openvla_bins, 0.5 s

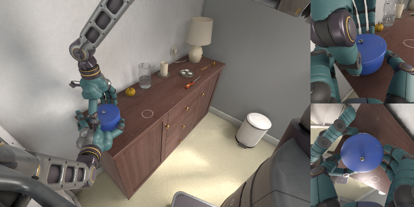R -284 46 813, 0 74 67, 8 -67 74, 162, tips 0 -96 232, 37 86 235, 0 94 234, -37 87 235. L -285 96 822, -9 -45 89, 99 8 14, 157, tips 0 96 232, 37 -135 229, 0 -89 235, -37 -135 229. Camera 661, 0 -75 -67

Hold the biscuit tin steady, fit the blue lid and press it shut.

128 123 123 128 128 128 219 128 116 127 128 138 127 128 138 127 128 138 127 128 130 127 128 128 128 210 128 134 127 128 125 126 128 119 127 128 125 126
